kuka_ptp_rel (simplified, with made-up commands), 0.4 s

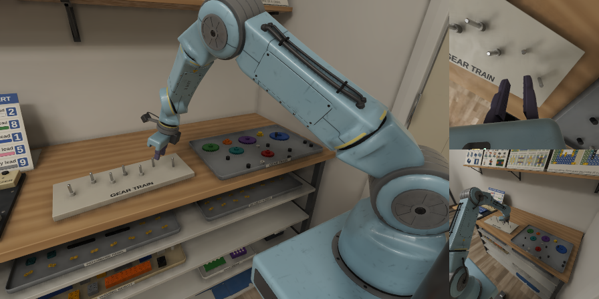R joints -35 50 -21 87 34 40 113, 643 273 89, 23 24 -94, 72 -69 0, 24. Torso joints 523. Camera -67 413 455, 79 -42 -45, -47 -88 1

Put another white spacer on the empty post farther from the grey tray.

PTP_REL {A1 7.28, A2 -5.37, A3 0.27, A4 11.79, A5 1.04, A6 -2.74, A7 -7.65}
